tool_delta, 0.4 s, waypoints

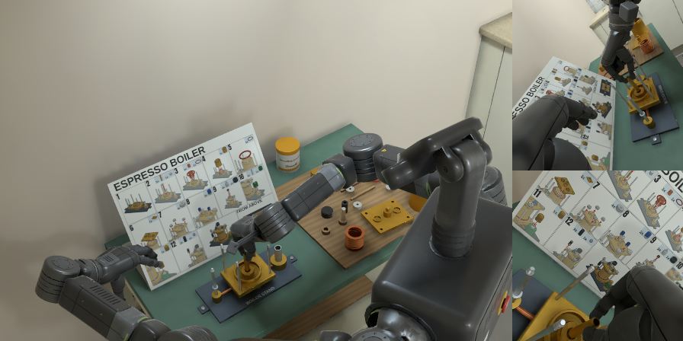R -92 1164 1006, -1 100 3, -60 -3 80, 0, tips 16 37 125, 16 58 126, 7 45 65, -10 42 57, -22 41 52. L -319 1073 856, 19 96 21, -61 28 -74, 96, tips 15 12 123, 21 -106 124, 4 -106 125, -13 -107 122, -28 -104 102. Base. Camera 1281, -4 66 75, 100 6 0

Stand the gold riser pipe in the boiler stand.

R499499501497501500500t501508497i501492498m500499500r500500500l500500500 B500500500
